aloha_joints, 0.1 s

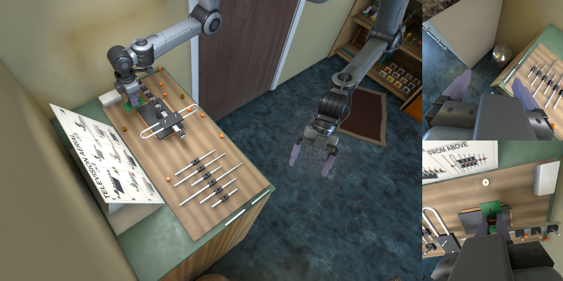R joints 0 1 19 94 9 -94 -5, 407 -393 141, 0 0 -100, -39 -92 0, 19. L joints -33 16 -6 124 11 -51 16, 372 297 207, 63 11 -76, 17 -98 0, 94. Torso joints 653. Base. Camera 881 197 967, -48 -24 -84, -50 87 4
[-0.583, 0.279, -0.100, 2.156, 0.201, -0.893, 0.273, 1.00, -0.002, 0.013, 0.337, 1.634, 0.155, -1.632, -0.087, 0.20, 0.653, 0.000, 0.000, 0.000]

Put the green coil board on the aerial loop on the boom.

[-0.582, 0.279, -0.100, 2.156, 0.200, -0.892, 0.273, 1.00, -0.056, 0.011, 0.201, 1.737, 0.193, -1.685, 0.013, 0.00, 0.653, 0.000, 0.000, 0.000]
